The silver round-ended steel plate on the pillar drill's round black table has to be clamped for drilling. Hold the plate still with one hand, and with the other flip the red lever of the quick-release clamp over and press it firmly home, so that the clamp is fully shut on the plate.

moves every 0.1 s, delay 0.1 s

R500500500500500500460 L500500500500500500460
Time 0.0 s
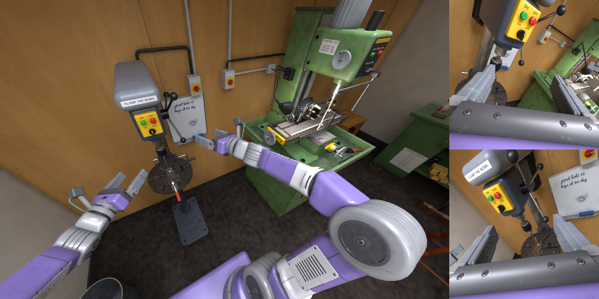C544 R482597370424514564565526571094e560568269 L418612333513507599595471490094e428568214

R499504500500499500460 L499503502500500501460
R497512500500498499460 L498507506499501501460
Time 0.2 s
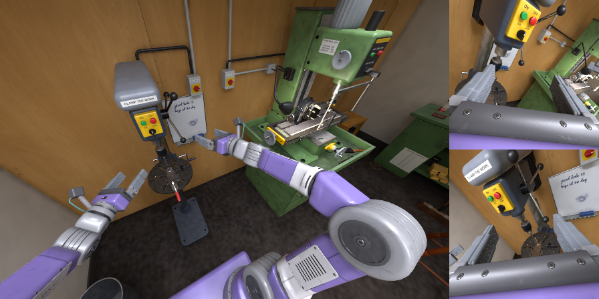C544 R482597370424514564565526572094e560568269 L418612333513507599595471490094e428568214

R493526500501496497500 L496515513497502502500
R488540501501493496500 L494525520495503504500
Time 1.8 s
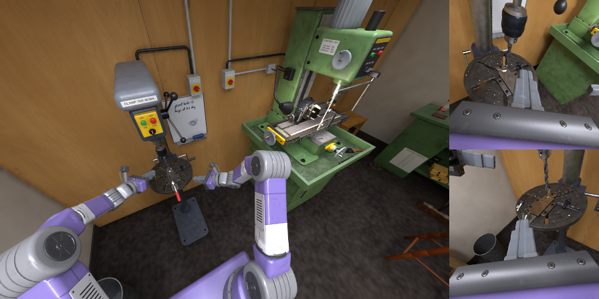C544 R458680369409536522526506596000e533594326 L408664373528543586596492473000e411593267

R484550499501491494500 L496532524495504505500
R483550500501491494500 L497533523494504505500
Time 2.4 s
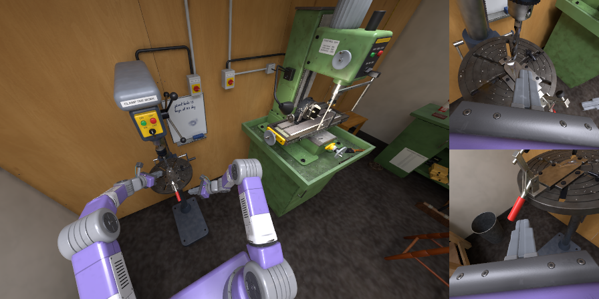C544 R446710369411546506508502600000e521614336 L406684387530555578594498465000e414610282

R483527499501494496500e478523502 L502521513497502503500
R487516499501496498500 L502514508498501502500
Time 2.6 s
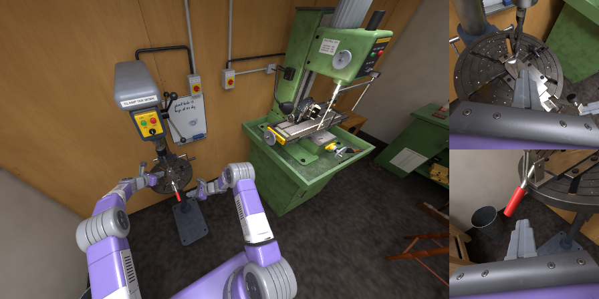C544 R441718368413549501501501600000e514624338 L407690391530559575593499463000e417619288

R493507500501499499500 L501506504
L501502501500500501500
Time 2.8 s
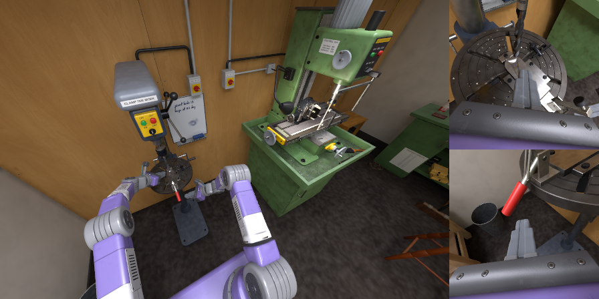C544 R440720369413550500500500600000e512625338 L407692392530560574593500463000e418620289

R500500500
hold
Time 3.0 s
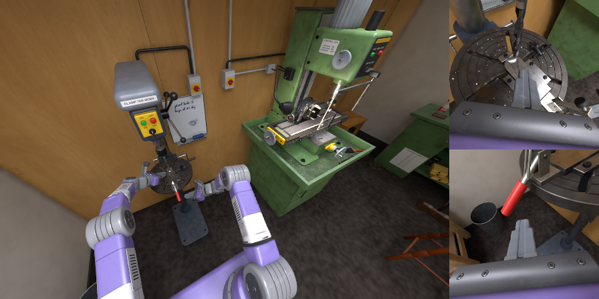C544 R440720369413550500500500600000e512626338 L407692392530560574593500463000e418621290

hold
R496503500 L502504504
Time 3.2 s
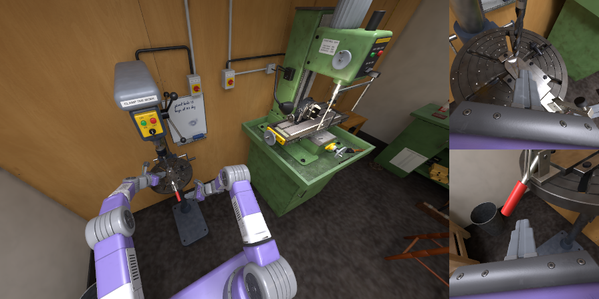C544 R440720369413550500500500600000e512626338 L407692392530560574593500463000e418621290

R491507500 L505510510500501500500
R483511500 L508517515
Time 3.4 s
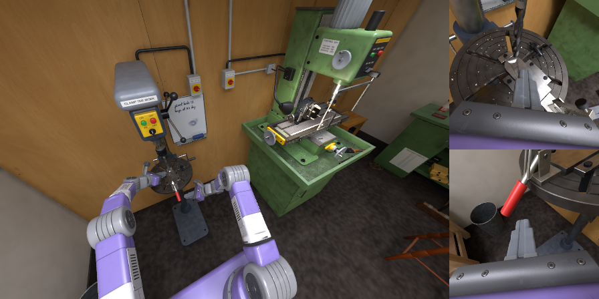C544 R438721369413550500500500600000e511626338 L407693394530560574593500463000e418622290

R477515501 L509522518
R473518501 L508522515
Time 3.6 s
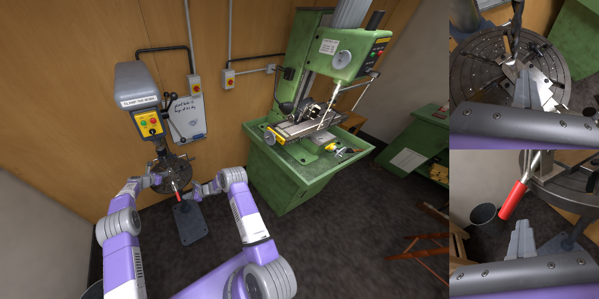C544 R434724369413550500500500600000e509629338 L409697397531560574592500462000e419627292

R472517500 L505521509
R476510499 L502516505
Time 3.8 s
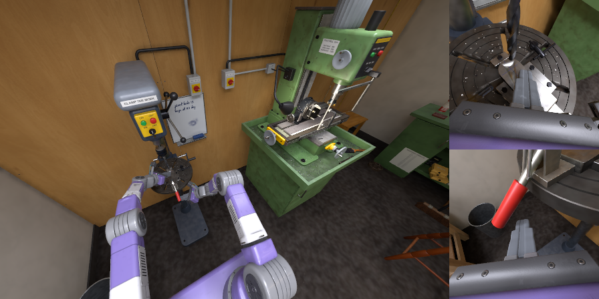C544 R427728369413550500500500600000e504636337 L411703400531560574592500462000e421637295

R484502498 L500512502
R492497499 L499507500
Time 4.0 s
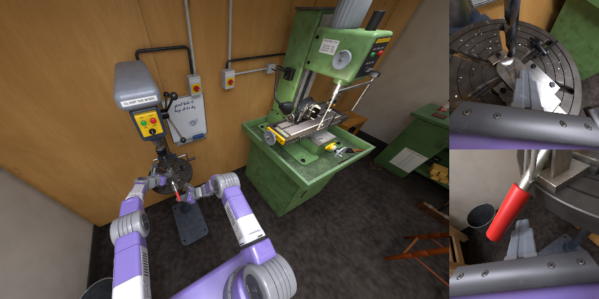C544 R423729368413550500500500600000e502638337 L411705401530560574592500462000e422640295

L501506500
R499500501
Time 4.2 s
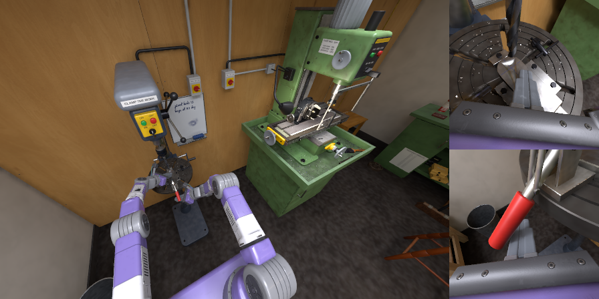C544 R422729369413550501500500600000e501638337 L411705402530559575592501462000e421640296

hold
hold
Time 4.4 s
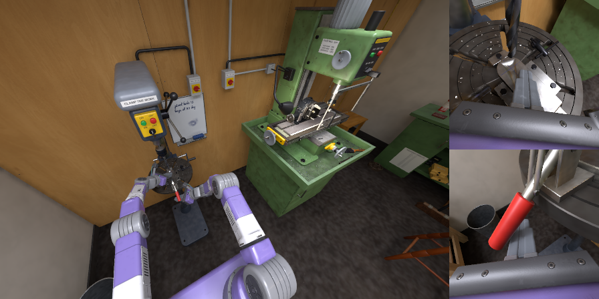C544 R422729369413550501500500600000e501638337 L411705402530559575592501462000e421640295

hold
hold
L500508499
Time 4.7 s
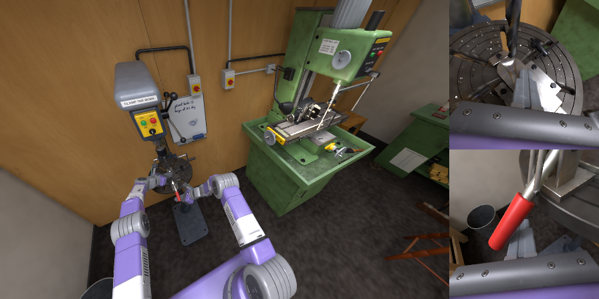C544 R422729369413550501500500600000e501638337 L411705402530559575593501462000e421640295

L500509499
L500511498
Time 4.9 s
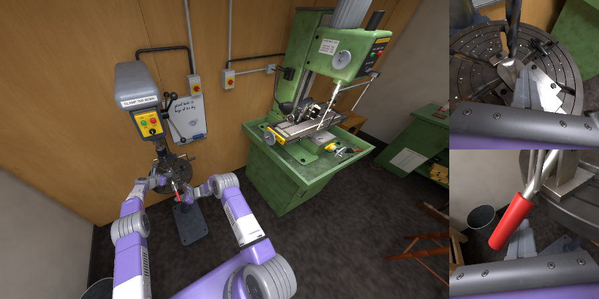C544 R422729369413550501500500600000e501638337 L411705402530559575593501462000e421641296

hold
hold
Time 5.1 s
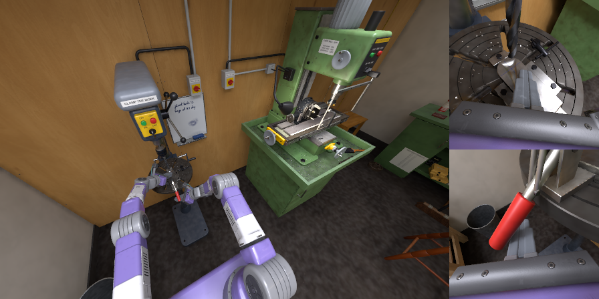C544 R422729369413550501500500600000e501638337 L411705402530558575593501462000e421641296

R502495497499499498500
R505489492499499496500 L500512498
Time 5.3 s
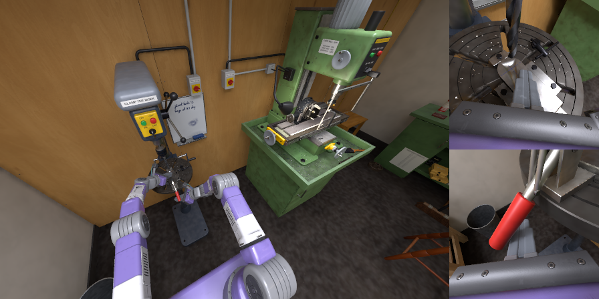C544 R422728368413550500500500600000e501638337 L411705402530558575593501462000e421641296

R508481487500498495500
R509475482500497494500
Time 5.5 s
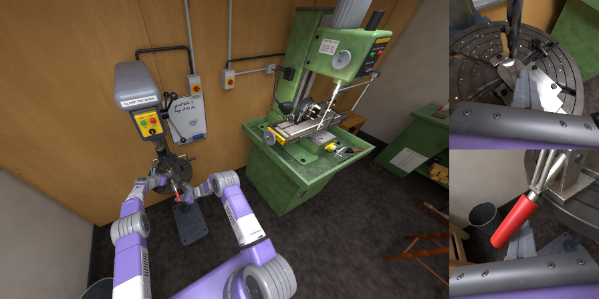C544 R424724365416554499499500600000e502630336 L411705402530558575593501462000e421641295

R507470483500497492500
R504468487500497492500e495458484
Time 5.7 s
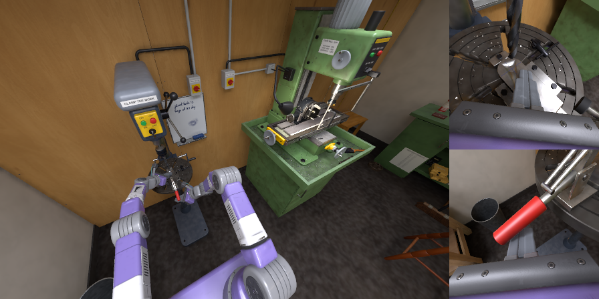C544 R426719362418557498497500600000e502625335 L411705402531558575593501462000e421641295

R501466492500496492500e492462481
R499466497500496492500
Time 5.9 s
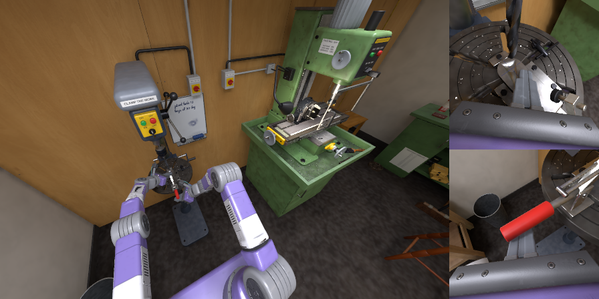C544 R427712360422562496495500600000e502616332 L411705402531558575593501462000e421641295

R497468503500497492500
R495470506500497493500
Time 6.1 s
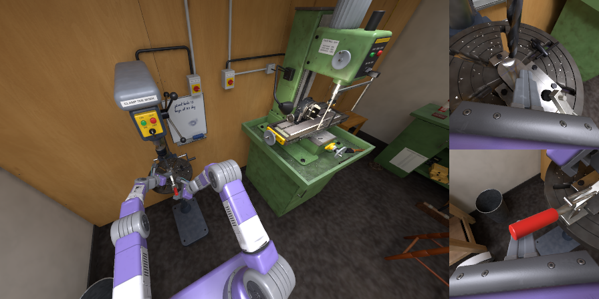C544 R427703360426567494492500600000e500606326 L411705402531558576593501462000e421641296

R492473508500498495500
R491477509500499497500
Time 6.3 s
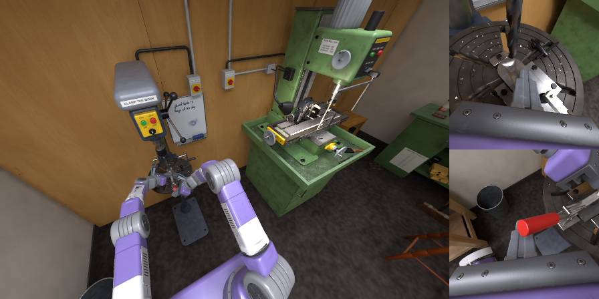C544 R426697361429570493491501600000e498603323 L411705402530558576593501462000e421641296

R491483509
R493488508
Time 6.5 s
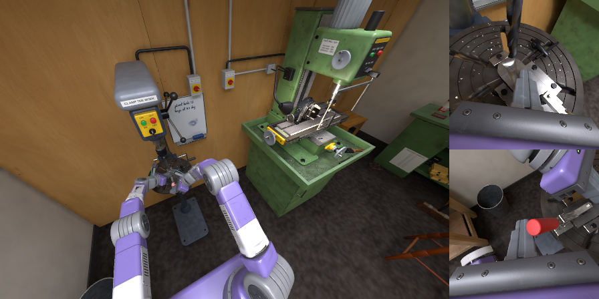C544 R425693363430571493490501600000e497602322 L411705402530558576593501462000e421641296

R495493507 L501512498
R496496507
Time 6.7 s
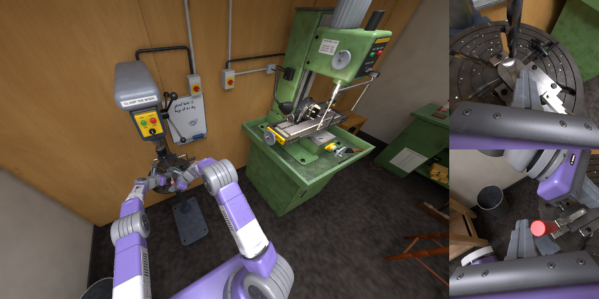C544 R424692364430571492490501599000e496602321 L411705402530558576593501462000e421641296

R495496508
R495496509
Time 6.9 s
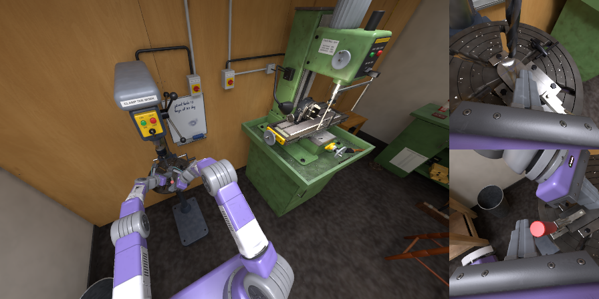C544 R423692365430571492490501599000e495602322 L411705402530558576593501462000e420641296

R495496510
R494495511 L500513499
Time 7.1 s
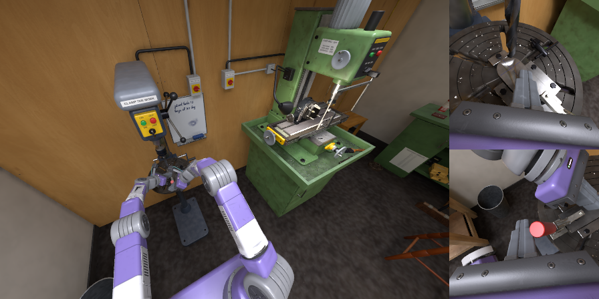C544 R423691365430571492490501599000e495602322 L411705402530558575593501462000e420641296

R493495513
R493494514 L499513499
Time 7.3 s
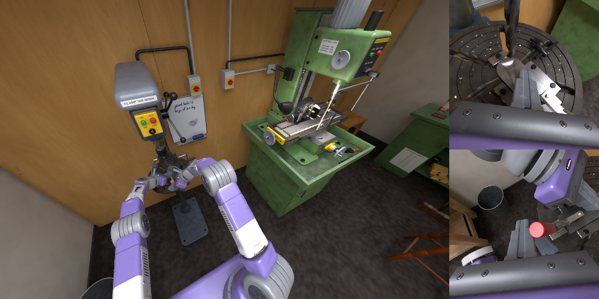C544 R423691366430571492489501599000e495603323 L411705402530558576593501462000e420641296

R492494515
R492493516 L499514499
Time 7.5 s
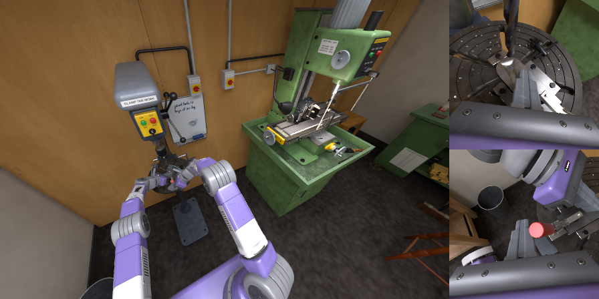C544 R422691366430571491489501599000e495603323 L411705402530558576593501462000e420641296

R491493517 L499514500
R491493518
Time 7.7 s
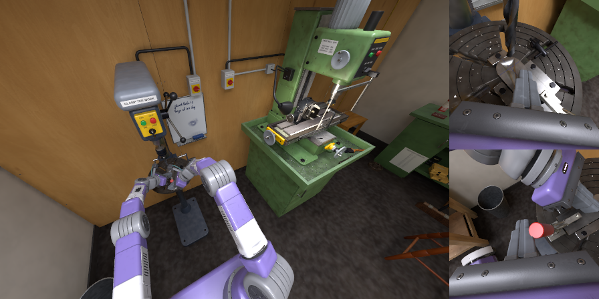C544 R422690367430571492489501599000e494604323 L411705403530558576593501462000e420641297

R491493517
R495499510
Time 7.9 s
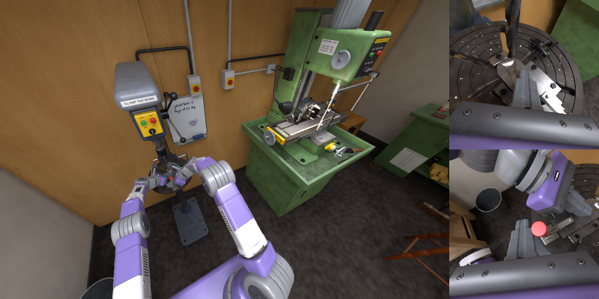C544 R421689369430571492490501599000e494604322 L411705402530558576593501462000e421641296

R495498511
R494498512
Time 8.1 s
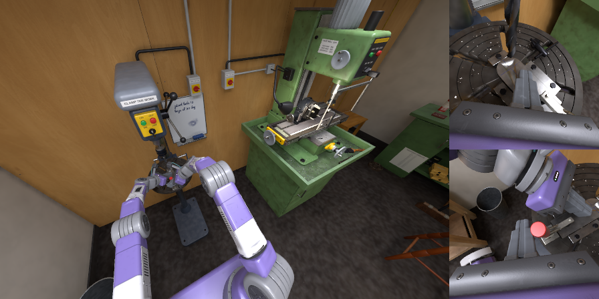C544 R421689370430571492489501599000e493605323 L410705403530558576593501462000e420642297

hold
hold
R498498508 L498512498
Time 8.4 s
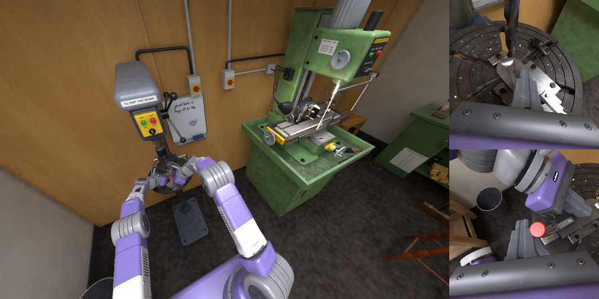C544 R420689370430571492489501599000e493605323 L410705403530558576593501462000e420642297

R503497504 L496508496
R516495499500501499500 L492502491
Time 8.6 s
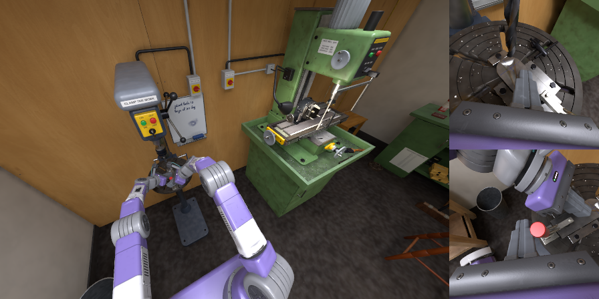C544 R421689369430571492490501599000e495604322 L410705402530558575593501462000e420640296

R530492496500501497500 L489494486497500500500
R538491494500502494500 L485485479495499501500
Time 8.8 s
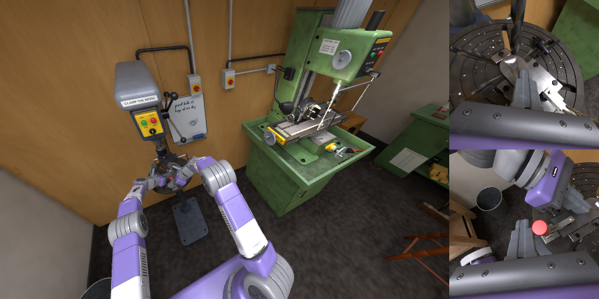C544 R426687368431572493491500600000e499599320 L409705399530559574593500462000e419636293

R537491496501503490540 L480478473493498502540
R536490500501504487540e501479482 L477480469489497504540
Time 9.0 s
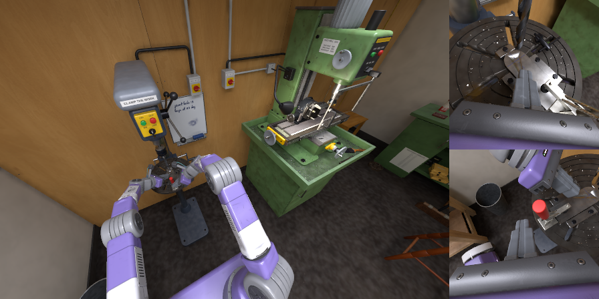C544 R434685367434575495492501600000e501594317 L405701394529562572593500463000e417627291

R534490502500504487540e498482482 L477484470485496505540
R529492504500503489540 L481487475486496504540
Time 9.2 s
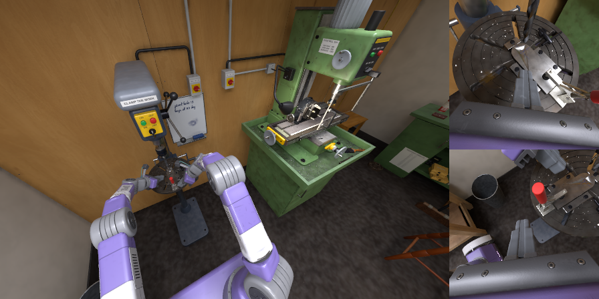C544 R442683367442581497496500600010e501590314 L400697387525570567594499466000e419620290

R523494504500502492540 L486491480488496503540
R519494503501502493540 L488494482490497503540
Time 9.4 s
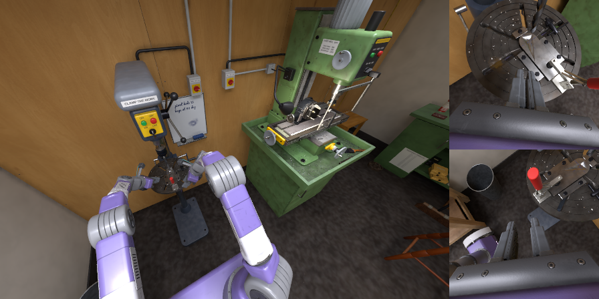C544 R446682368446584498497501600032e501589312 L397695383522575562595499468014e420618290

R517494503501502493540 L488493483490497503540
R515495503500502494533 L489494485489497504540
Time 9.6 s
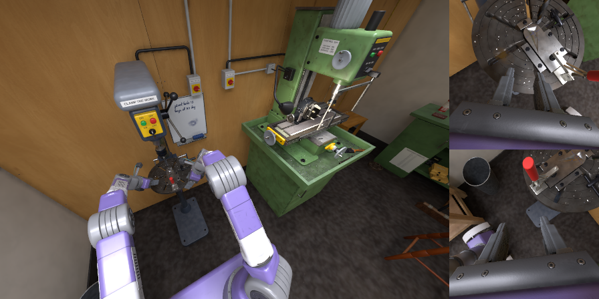C544 R451680368452588500499500600068e501587310 L394693378518581556596498471050e422614289

R512495503500502495500 L492495488490497504538
R507497503500501496500 L495498493494498502500
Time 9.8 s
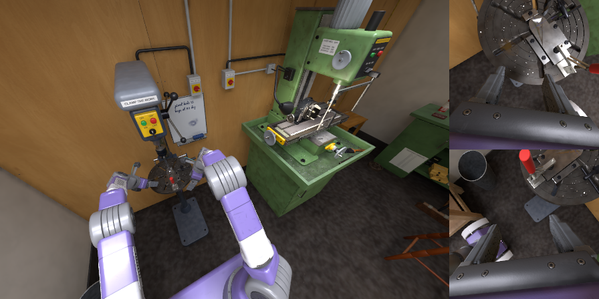C544 R455679369456590500501500600093e501586309 L391692375514586549596499473079e425614290

R502499501
hold
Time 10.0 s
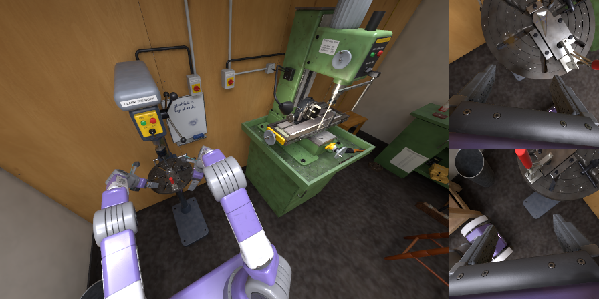C544 R456678370458591501501500600093e500586308 L390692374513588547597499475094e424614290

L500501500
hold
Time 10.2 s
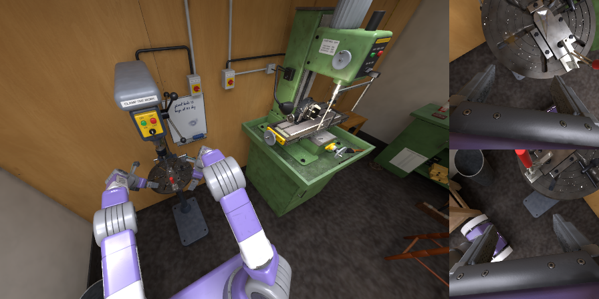C544 R456678370458591501501500600093e501586309 L391692374513588547597499475094e425614290

hold
hold
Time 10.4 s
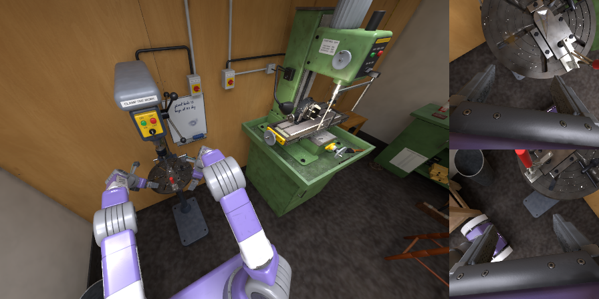C544 R456678369458591501501500600093e500586308 L391692374513588547597499475094e425614290

L501500501
hold
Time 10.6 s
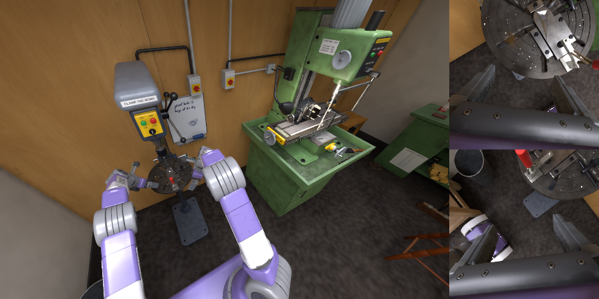C544 R456678369458591501501500600093e500586309 L391692374513588547597499475094e425614290

hold
hold
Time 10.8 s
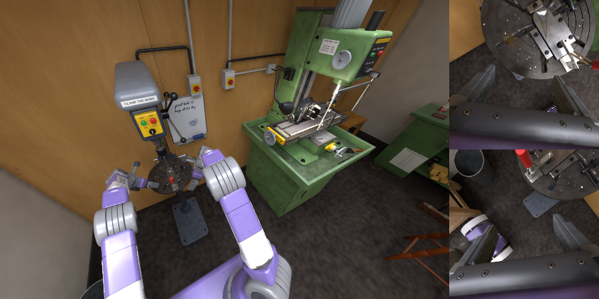C544 R456678369458591501501500600093e500586309 L391692374513588547597499475094e425614290

hold
hold
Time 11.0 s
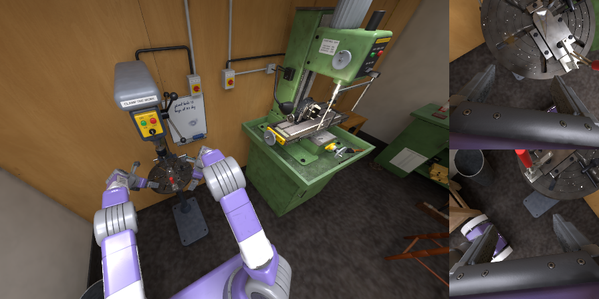C544 R456678369458591501501500600093e500586309 L391692374513588547597499475094e425614290

hold
hold
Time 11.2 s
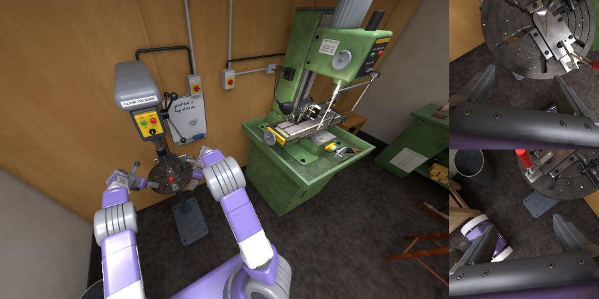C544 R456678369458591501501500600093e500586309 L391692374513588547597499475094e425614290

hold
hold
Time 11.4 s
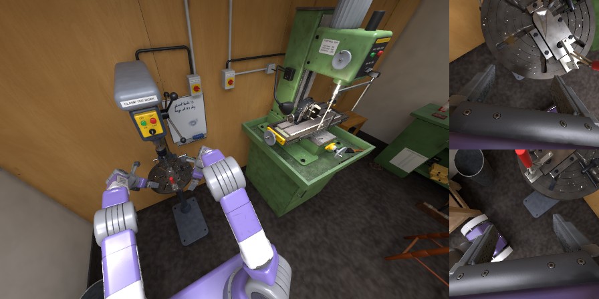C544 R456678369458591501501500600093e500586309 L391692374513588547597499475094e425614290

hold
hold
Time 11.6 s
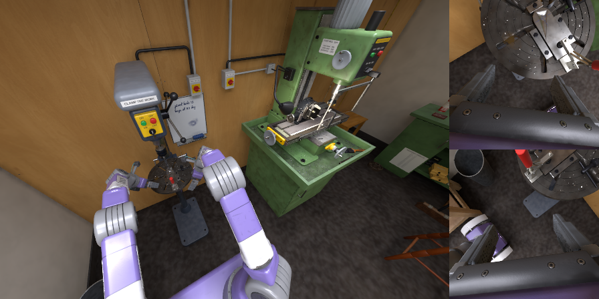C544 R456678369458591501501500600093e500586309 L391692374513588547597499475094e425614290

done
